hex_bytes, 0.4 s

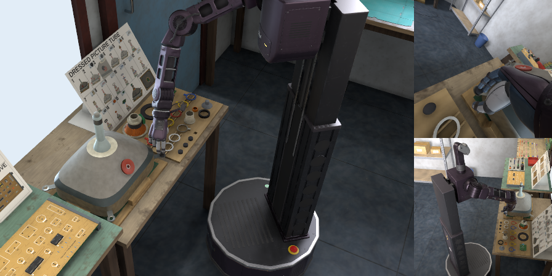R -121 1286 1264, 0 100 -1, -12 -1 -99, 28, tips 12 18 105, 20 58 104, 5 58 104, -8 34 55, -18 33 50. Base. Camera 2067, 2 70 72, 100 -3 0

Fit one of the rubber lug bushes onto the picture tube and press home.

80B7F883B8008008009D28008008007FE81780E7FE813806800800800800800800800800800
